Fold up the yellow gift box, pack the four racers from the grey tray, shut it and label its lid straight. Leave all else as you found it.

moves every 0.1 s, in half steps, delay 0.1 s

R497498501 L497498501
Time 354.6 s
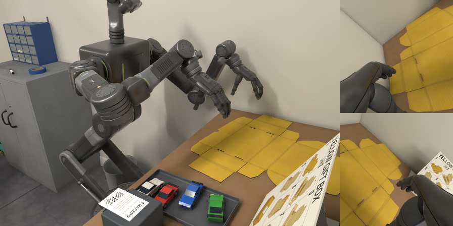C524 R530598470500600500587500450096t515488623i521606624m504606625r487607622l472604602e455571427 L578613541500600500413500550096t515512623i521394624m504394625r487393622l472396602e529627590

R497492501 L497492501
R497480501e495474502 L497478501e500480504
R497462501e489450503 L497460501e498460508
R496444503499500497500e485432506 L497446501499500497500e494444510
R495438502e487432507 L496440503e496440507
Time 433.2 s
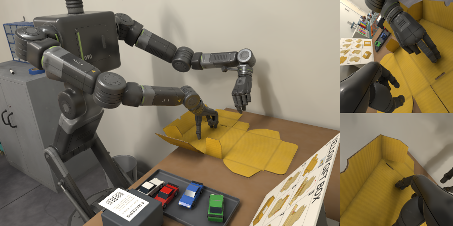C524 R532643515514599492562497579096t515488622i523602625m506605625r490540567l479539560e445574466 L570622521520597486556500583008t515470625i515437626m506457574r490460566l479461560e510579581

hold
hold
Rm500499500
hold
hold
hold
hold
Rm500500501
hold
hold
hold
Rm500501500
hold
hold
hold
Rm500501499
hold
hold
hold
hold
Rm500500501
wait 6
Rm500499499
hold
hold
hold
hold
Ri499490502m500501501
hold
hold
hold
Ri500490502
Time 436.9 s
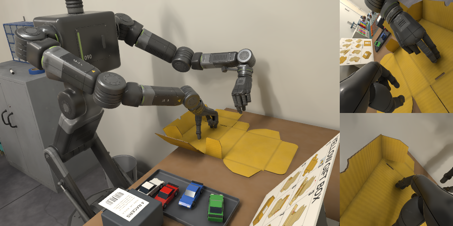C524 R532643515514599492562497579096t515488622i523602625m506605625r490540567l479539560e445574466 L570622521520597486556500583008t515470625i515437626m506457574r490460566l479461560e510579581

Rm500499500
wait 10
Rm500499499
hold
Rt503504501
Rm500501501
Ri501489503m500501501
L498498499502494501500t500504500i500496500
Ri501490502 L499496502503480504500t500509500i500491500
L499496506503464506500t500514500i500486500
Ri500491502 L498496508505458507500t500512500i499488500
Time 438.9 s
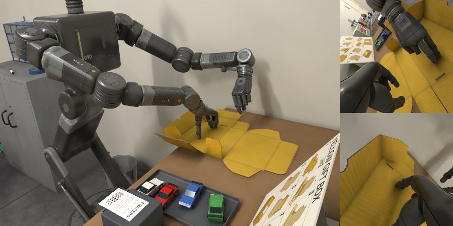C524 R532643515514599492562498579096t516488622i524601626m506606625r490540567l479539560e445574466 L570622521520597488553500585014t515474625i515433626m506457574r490460566l479461560e510580582

Rt503503501i500491502 L498496508505456507500
L499496506505456507500i500497500
L499496506502456508500
Ri500491502 L499496506502456508500
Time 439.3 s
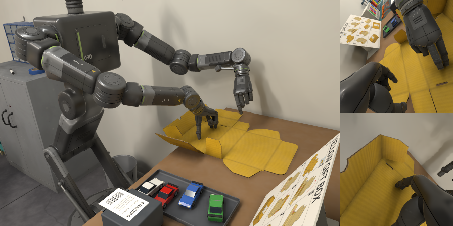C524 R532643515514599492562497579096t516488622i524601626m506606625r490540567l479539560e445574466 L570621523517598496527499596031t515485625i515421626m506457574r490460566l479461560e507584586

L499496506503456506500
L499496506505456507500
L499496506505456507500
L499496506505456507500
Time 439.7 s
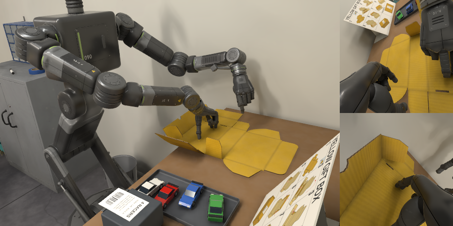C524 R532643515514599492562497579096t516488622i524601626m506606625r490540567l479539560e445574466 L570621524513599502499498600032t515485625i515421626m506457574r490460566l479461560e505587590

L499496506505456507500
Ri500490502 L501496507505454507500
L501498507504454509500
L501498507502456508500
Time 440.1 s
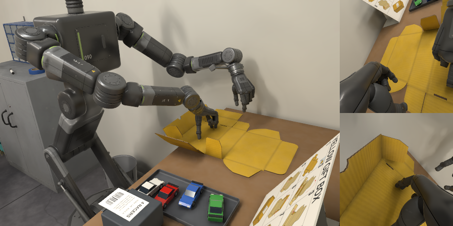C524 R532643515514599492562497579096t516488622i524601626m506606625r490540567l479539560e445574466 L569620526506599508470494595032t515485625i515421626m506457574r490460566l479461560e503589591

L501498507502456508500
L502498508501458510500
L503500511500456512500
L505502512499458513500
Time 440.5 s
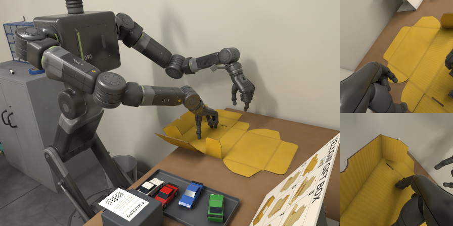C524 R532643515514599492562497579096t515488622i524601625m506606625r490540567l479539560e445574466 L569620528497599510445490583032t515485625i515421626m506457574r490460566l479461560e502590591

R490514490 L505504512499458513500
R483496481496504503500 L507504513497458514500
R475484475499510502500i500490502 L507504513496458516500
R469478478504522500500t501501500 L506504515494460515500
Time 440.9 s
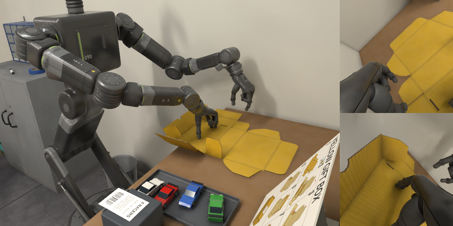C524 R531643514513599492562498578096t517490623i523601626m506606625r490540567l479539560e445574464 L570621530486599506425485564032t515485625i515421626m506457574r490460566l479461560e501591590

R465478490512532500500t498498500i499500500 L506504515494460515500
R463484497514536499500t497497500i500511498e475500454 L506506517491460516500
R463492500514538499500i500513497 L507506520493458517500
R465494501514538499500 L508508518493458517500
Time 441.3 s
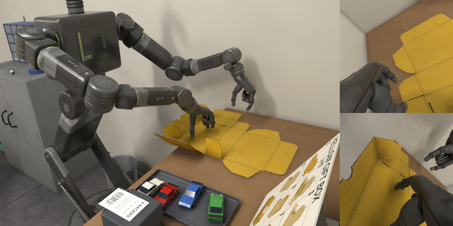C524 R525639511512599495575494566096t516489623i523596627m506606625r490540567l479539560e440573454 L572623533475597497412479543032t515485625i515421626m506457574r490460566l479461560e501592588

R467496502517540498500 L506508517493460517500
R465496501518538496500 L506508517491460516500
R468504500517534494500 L506506517491460516500
R476516498514522487500 L506506517493460517500
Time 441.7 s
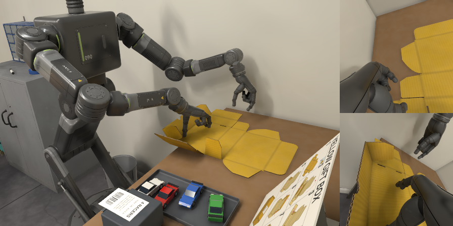C524 R519639512513599502589487545096t515488623i523603625m506606625r490540567l479539560e433579449 L573624536467593484407470520032t515485625i515421626m506457574r490460566l479461560e501592587

R486526497510510485500 L506508517493460517500
L506508517493458517500
R497512498 L505518516492462514500
L507538516494470510500
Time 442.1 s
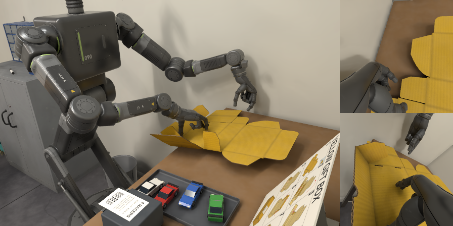C524 R516642512520598508591478534096t515488623i523603625m506606625r490540567l479539560e425588449 L575626538463588470408460497032t515485625i515421626m506457574r490460566l479461560e501592586

L505560512497480510500
L503566506500488504500
L497554501
L497530498
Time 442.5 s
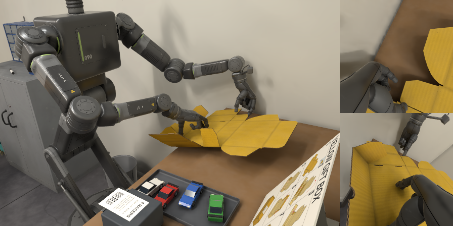C524 R517642512520598508591478534096t515487623i523603625m506606625r490540567l479539560e425588449 L576635541463584461413454484032t515485625i515421626m506457574r490460566l479461560e500594585

L497510498
hold
Rt501502501
hold
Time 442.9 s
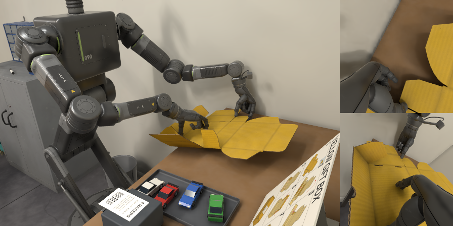C524 R517642512520598508591478534096t515487623i523603625m506606625r490540567l479539560e425588449 L576640540463585462412455484031t515485625i515421626m506457574r490460566l479461560e499594584

hold
R497504498500500500500t502502500 L485498485
R498502499499500502500 L474498472t500501499
L464498462
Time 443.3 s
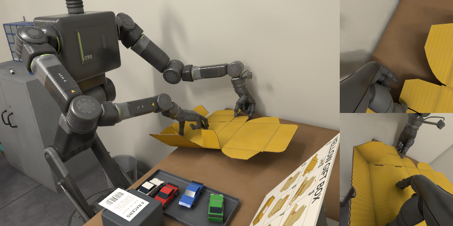C524 R517642512520598508592479534096t515488623i523603625m506606625r490540567l479539560e425587449 L575640539463585462412455484031t515485625i515421626m506457574r490460566l479461560e498595584

R498500499t501501501 L468498464
R503488499494494506500 L475498475i499499499
R509476500489488512500 L488498489
R521476500487478511500 L497498498t500499501
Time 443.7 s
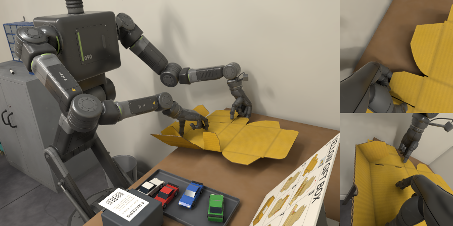C524 R517641511516598506592483536096t516489624i523603625m506606625r490540567l479539560e427586449 L570640533464585462412455483033t515486624i515421625m506457574r490460566l479461560e495598583

R522488501487472507500t499499500e547442506
R524498497487468502500t499498499e543446510
R524498497487466499500 Li500498501
R525500496487464499500
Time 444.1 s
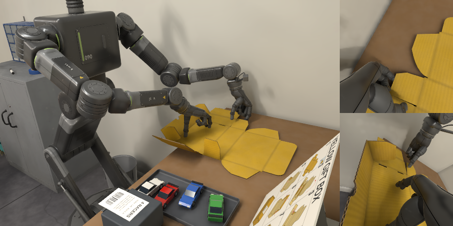C524 R521639511511599500584491553096t516489623i523603625m506606625r490540567l479539560e436575450 L570640533463585462412455483031t515485625i514421625m506457574r490460566l479461560e495598582

R527500497486464501500
R527504497486464501500e529490539
R524510497487468499500e520510543 L497496496500502500500i501498500
R514524499491476500500e508524539 L492480486507510495500
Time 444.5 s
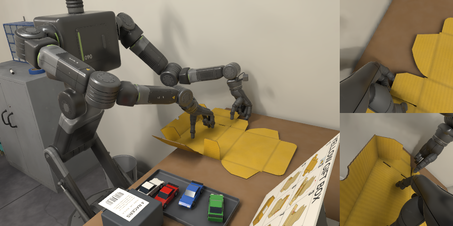C524 R526640511511599494571496570096t515488623i523603625m506606625r490540567l479539560e442570455 L570640533463585462412455483031t515485625i514421625m506457574r490460566l479461560e495598583

R504536500e502526533 L488462473516520488500
R498530499i501503499 L483454468522530485500
L483458470521534487500i500501500
L483470472518536492500i500502501
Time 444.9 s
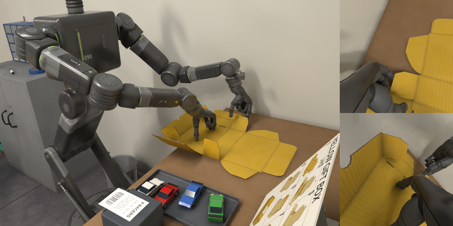C524 R529643511514599492564497577096t515487622i523604625m506605625r490540567l479539560e443573460 L568634530465591476408462492033t515485625i515418625m506457574r490460566l479461560e496597581

Ri501502499m501502500 L485476473516536493500
Rt501501501 L483482472515538494500i501503500
Rt501502501m501503501 L482484474513538493500
L483488472511540497500
